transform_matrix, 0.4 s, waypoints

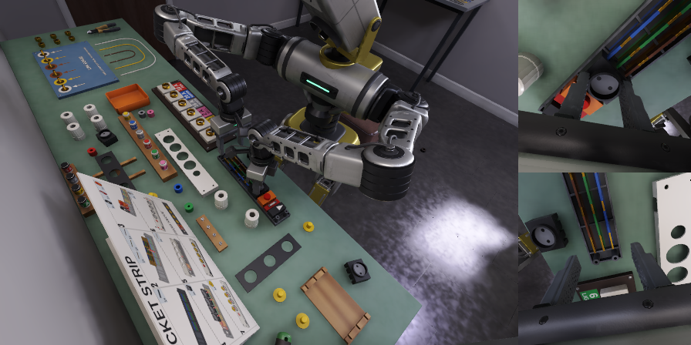R 310 -140 98, 0 0 -100, 98 -22 0, 62. L 332 1 46, 0 4 -100, -94 -35 -1, 38. Base. Camera 720 251 696, -51 -34 -79, -64 76 9
right matrix: 0.216 0.976 0.002 0.310 0.976 -0.216 -0.002 -0.140 -0.002 0.002 -1.000 0.098; gripper: 0.062
left matrix: 0.350 -0.937 -0.004 0.332 -0.936 -0.350 0.042 0.001 -0.040 -0.011 -0.999 0.046; gripper: 0.038
base: 0.000 0.000 0.000

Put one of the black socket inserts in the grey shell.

right matrix: 0.216 0.976 0.002 0.310 0.976 -0.216 -0.002 -0.140 -0.001 0.002 -1.000 0.098
left matrix: 0.350 -0.937 -0.003 0.332 -0.936 -0.349 0.040 0.001 -0.039 -0.011 -0.999 0.042; gripper: 0.032
